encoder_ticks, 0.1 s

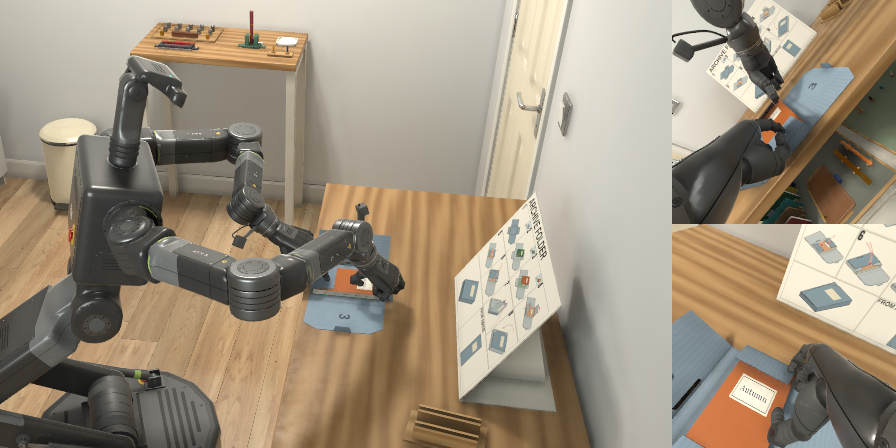R joints 119 58 -108 97 83 -58 72, 599 -270 24, -8 40 -91, 91 -35 -23, 35, tips 15 13 110, 15 83 112, 6 44 75, -10 40 66, -22 39 60. L joints 100 4 -93 109 35 -79 72, 467 -150 11, 29 -1 -96, -76 60 -24, 0, tips 33 -78 95, 29 -110 121, 5 -40 64, -10 -38 59, -22 -38 55. Torso joints 142. Base. Camera 10 -1590 1098, 29 80 -53, 95 -32 5
3397,2705,818,3148,2996,1394,2865,35,15,13,110,15,83,112,6,44,75,-10,40,66,-22,39,60,3187,2089,991,3293,2444,1149,2862,0,33,-78,95,29,-110,121,5,-40,64,-10,-38,59,-22,-38,55,142,0,0,2048

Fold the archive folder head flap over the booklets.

3402,2711,819,3162,2997,1382,2871,35,15,13,110,14,82,112,6,43,74,-10,40,66,-21,39,60,3187,2083,988,3279,2463,1147,2850,0,33,-78,95,30,-104,123,5,-40,64,-10,-37,60,-22,-37,55,141,0,0,2048
